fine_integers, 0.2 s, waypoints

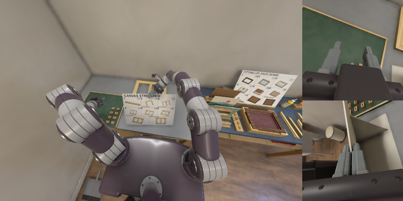R 473 98 251, -44 65 -61, 85 10 -51, 7. L 426 506 177, 77 15 -62, 20 -98 2, 48. Base. Camera 13 13 879, 55 8 -83, 15 -99 0
47259,9838,25070,-16648,-14945,-1475,706,42584,50612,17662,-27433,-2907,-13410,4798,0,0,0

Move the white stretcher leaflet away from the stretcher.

47320,9842,25021,-16659,-15002,-1545,3458,42591,50600,17666,-27428,-2903,-13409,4798,-1,-5,-2
